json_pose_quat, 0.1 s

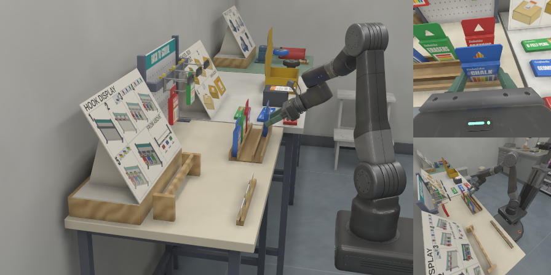R 453 -379 863, 83 2 -55, 3 -100 0, 69. Base. Camera 243 1537 1508, 22 -91 -35, -97 -24 1
{"arm": {"position": [0.453, -0.379, 0.863], "rotation": [0.005, -0.881, -0.012, -0.473], "gripper": 0.069}, "base": [0.000, 0.000, 0.000]}

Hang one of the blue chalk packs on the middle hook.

{"arm": {"position": [0.453, -0.379, 0.881], "rotation": [0.005, -0.881, -0.013, -0.473], "gripper": 0.063}}
